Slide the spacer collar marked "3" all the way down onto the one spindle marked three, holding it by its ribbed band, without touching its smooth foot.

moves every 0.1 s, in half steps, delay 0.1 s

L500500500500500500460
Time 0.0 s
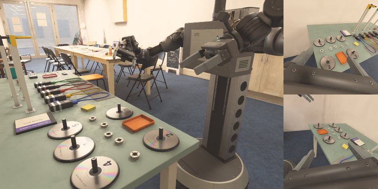C520 R473542501499535406411457485110e499547614 L532526379413548488488505599110e638508351

L493508500501498498460
L482520502503496492460
L463540505505494484460
L444560509508490477460e395494501
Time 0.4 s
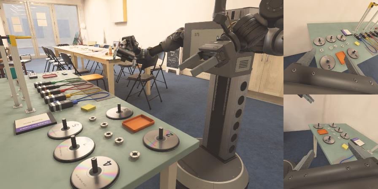C520 R473541501499535406411457485110e499547614 L529529379415551487487504599085e635508351

L430576512509486472464e377476508
L422584514509486468500e376460517
L422586514509484468500e377452527
L425586513509484468500e380468534
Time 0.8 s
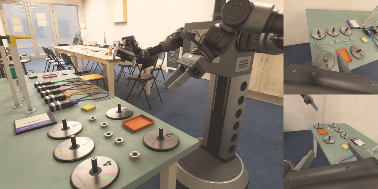C520 R473542501499535406411457485110e499547614 L513546382430570484478500597042e607502353

L427582512509484468500e382474542
L430578512510486470500e391482546
L444562509508488477500
L462544506506492483500
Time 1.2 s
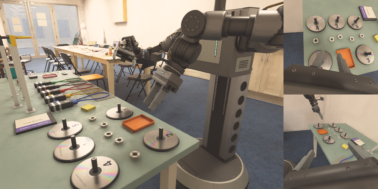C520 R473542501499535406411457485110e499547614 L500562384447583483468500595042e586499361

L481522504504496491500
hold
hold
L500500500
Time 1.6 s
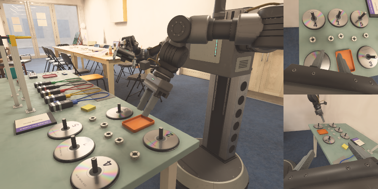C520 R473542501499535406411457485110e499547614 L497565384451586483467500594042e582499364

hold
L497502498
L487508494501498496500
L473516490504496491500
L450530482508494481500
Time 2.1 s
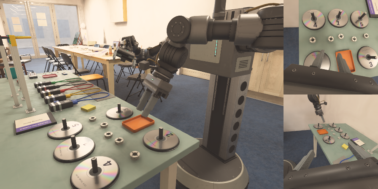C520 R473541501499535406411457485110e499547614 L496566384453587483466500594042e579500365

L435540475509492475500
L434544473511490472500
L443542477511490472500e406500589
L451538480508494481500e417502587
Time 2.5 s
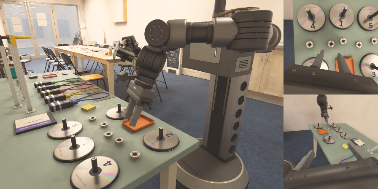C520 R473542501499535406411457485110e499547614 L485572379467593487461500592042e566501375

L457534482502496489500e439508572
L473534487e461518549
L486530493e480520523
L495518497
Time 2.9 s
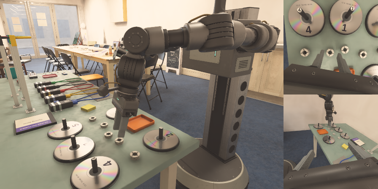C520 R473542501499535406411457485110e499547614 L477580376477597489458500591042e553503390

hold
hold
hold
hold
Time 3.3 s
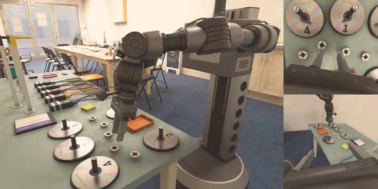C520 R473542501499535406411457485110e499547614 L476582375477597489458500591042e552505391

L497494486501498503500
L494488472499496504500
L488484452497494508500
L486488445496494507500
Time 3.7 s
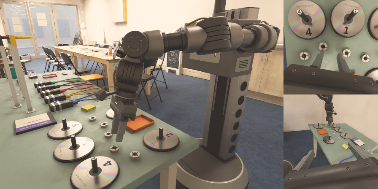C520 R473542501499535406411457485110e499547614 L476581373476596489457500590042e552504390

L491502456497494505500
L496516481
L499516494
hold
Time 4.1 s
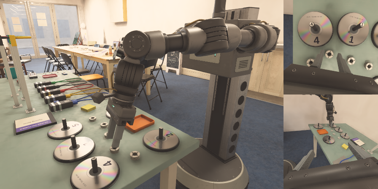C520 R473542501499535406411457485110e499547614 L474582365473595486454500589042e551506392

hold
L500500500
hold
L501504498
L501512498
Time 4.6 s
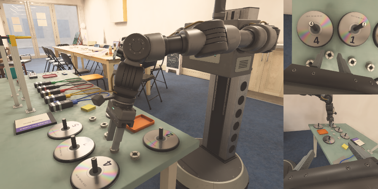C520 R473542501499535406411457485110e499547614 L474582365473595486454500589042e550507392

L501518498
L500520500
L500516500
hold
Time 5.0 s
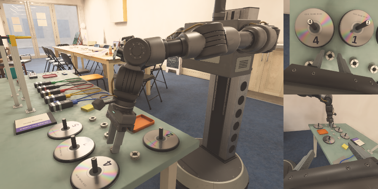C520 R473542501499535406411457485110e499547614 L474586365473595486454500589042e550509392

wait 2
L500498500500500500460
L500500500500500500460
L500500500500500500460
L501500498500500500464
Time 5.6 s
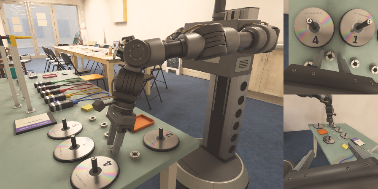C520 R473542501499535406411457485110e499547614 L474586365473595486454500589036e550509392

hold
hold
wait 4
L500482500
L501460503
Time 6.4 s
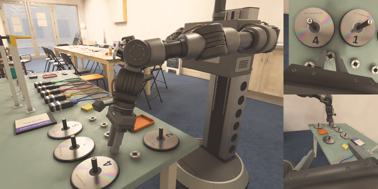C520 R473542501499535406411457485110e499547614 L474586364473595486454500589029e550509392

L501432510
L499420523500502500500
L497422553500508500500
L496438583500514500500
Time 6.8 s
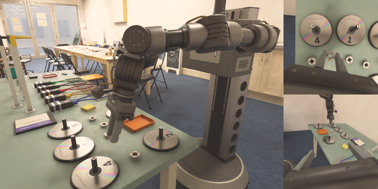C520 R473542501499535406411457485110e499547614 L473573367472595486455500589029e552499391

L497464608500520500500
L495486618501522498500
L493498624501522498500e489484521
L493500624501522498500e488482526
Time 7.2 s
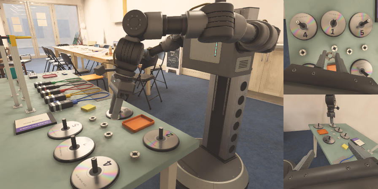C520 R473542501499535406411457485110e499547614 L473566386471595489465500594029e553495391

L495500628500522500500e485482531
L496500624502520501500e480494535
L496502624502520501500
L494504615501520498500
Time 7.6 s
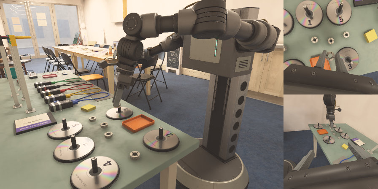C520 R473542501499535406411457485110e499547614 L471566411470595493479500598029e549492397

L494508597501518498500
L496514572500514500500
L500522540
L500526522
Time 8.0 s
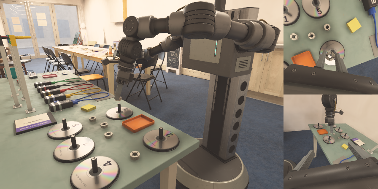C520 R473542501499535406411457485110e499547614 L470568430469595497491500600029e545493405

L498518506
hold
L501500498
hold
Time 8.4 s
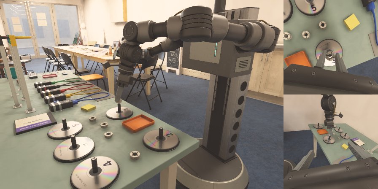C520 R473542501499535406411457485110e499547614 L470572433469595497492500600029e544495406

hold
L501504498
L500510500
L500514500
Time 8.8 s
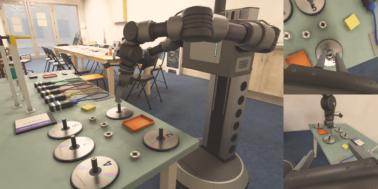C520 R473542501499535406411457485110e499547614 L470572433469595497492500600029e544496406

L500514500
L501518498
L501522498
L500528500
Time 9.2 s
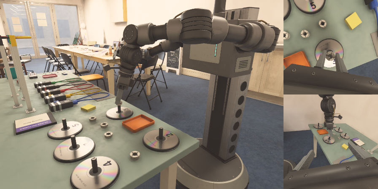C520 R473542501499535406411457485110e499547614 L470575433469595497492500600029e544497406

L500530500
L500532500
L500528500
L502524501
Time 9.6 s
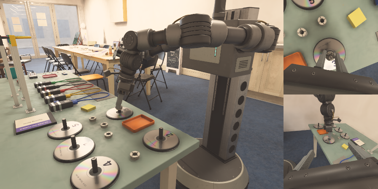C520 R473542501499535406411457485110e499547614 L470581433469595497492500600029e543501406

L502516501
L500508500
hold
hold
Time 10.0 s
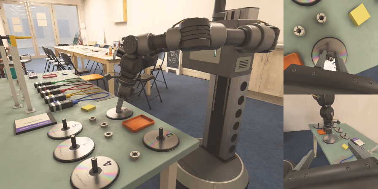C520 R473542501499535406411457485110e499547614 L470584433469595497492500600029e543503406

hold
L501500498
L501500498500500500519
hold
hold
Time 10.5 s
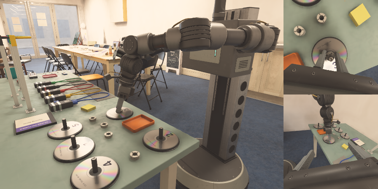C520 R473542501499535406411457485110e499547614 L470584433469595498492500600038e543503406

L500498500
L500496500
L500482500
L502464501
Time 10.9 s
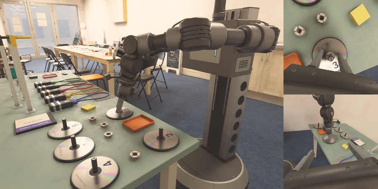C520 R473542501499535406411457485110e499547614 L470583433469595497492500600048e543503406

L507434500500500507500
L516412501500500514500
L523402501499500523500
L528406501498500525500
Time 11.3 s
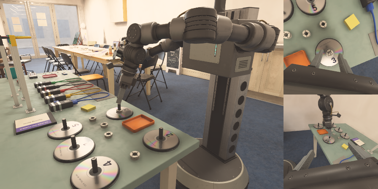C520 R473542501499535406411457485110e499547614 L472570433463593497492500600048e546497402

L523428501497500522500
L515452503499500516500
L506480502
hold
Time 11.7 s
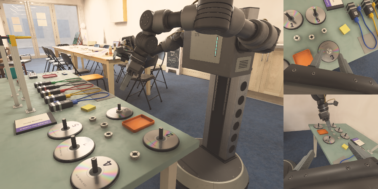C520 R473542501499535406411457485110e499547614 L476557433450587496492500600048e552489394

hold
hold
hold
hold
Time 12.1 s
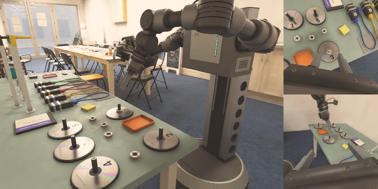C520 R473542501499535406411457485110e499547614 L476557433450587496492500600048e553489393

hold
hold
hold
hold
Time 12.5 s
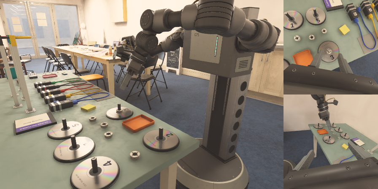C520 R473542501499535406411457485110e499547614 L476557433450587496492500600048e553489393

hold
hold
hold
hold
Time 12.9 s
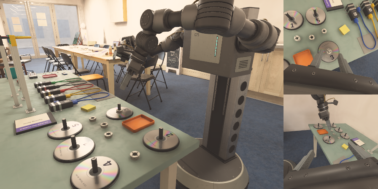C520 R473542501499535406411457485110e499547614 L476557433450587496492500600048e553489393

done
